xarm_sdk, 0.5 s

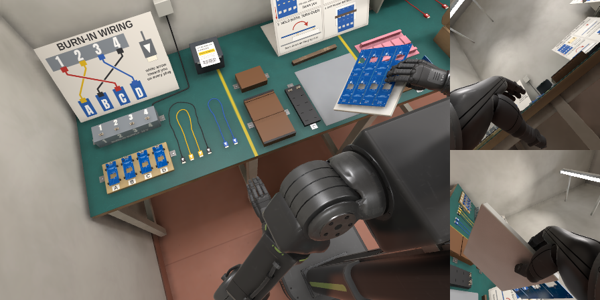R 330 -206 1068, 67 34 -66, 28 71 64, 12, tips 12 27 104, 16 52 105, 4 51 104, -11 50 102, -23 48 91. L 247 219 798, 82 -1 -57, -57 0 -82, 79, tips 13 6 104, 18 -85 105, 4 -85 105, -10 -86 102, -23 -84 88. Base. Camera 5 346 1738, 41 -7 -91, -35 -93 -9
right.set_servo_cartesian([329.9, -206.2, 1068.2, 135.9, 22.7, 138.3])
right.set_gripper_position(129)
right.move_thumb(12.2, 26.7, 103.9)
right.move_index(16.2, 51.8, 105.3)
right.move_middle(3.6, 51.2, 104.5)
right.move_ring(-11.1, 49.7, 101.7)
right.move_little(-23.3, 47.8, 90.9)
left.set_servo_cartesian([247.5, 219.3, 797.6, -125.0, -0.2, -90.7])
left.set_gripper_position(830)
left.move_thumb(12.7, 6.1, 104.4)
left.move_index(17.6, -85.2, 105.1)
left.move_middle(3.7, -85.1, 105.4)
left.move_ring(-10.5, -86.1, 102.2)
left.move_little(-23.4, -83.7, 88.1)
base.move(0.0, 0.0, 0.0)

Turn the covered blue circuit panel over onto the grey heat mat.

right.set_servo_cartesian([343.9, -229.0, 1036.3, 108.7, 15.5, 100.2])
right.set_gripper_position(0)
right.move_thumb(13.3, 54.7, 90.9)
right.move_index(16.7, 33.6, 98.1)
right.move_middle(3.9, 45.1, 101.4)
right.move_ring(-10.6, 47.1, 100.7)
right.move_little(-23.2, 46.7, 91.2)
left.set_servo_cartesian([249.1, 219.1, 797.1, -125.1, -0.1, -90.7])
left.set_gripper_position(825)
left.move_thumb(12.6, 6.4, 105.1)
left.move_index(17.7, -85.0, 104.6)
left.move_middle(3.7, -84.6, 105.3)
left.move_little(-23.7, -84.6, 87.1)
base.move(-0.1, 0.1, 0.0)
